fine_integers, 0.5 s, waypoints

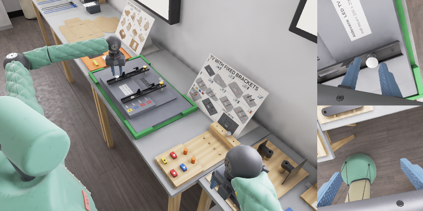R 519 -293 290, 0 0 -100, 0 -100 0, 110. L 607 703 117, 0 1 -100, -82 57 1, 34. Camera 161 -462 1019, 39 61 -69, 84 -54 0
51873,-29272,28983,31388,-3,-31,11000,60660,70349,11653,-14547,27806,170,3422

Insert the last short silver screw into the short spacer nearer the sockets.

51915,-29281,28946,31401,-2,-19,11000,67625,52863,13080,-20498,23800,-29,3422
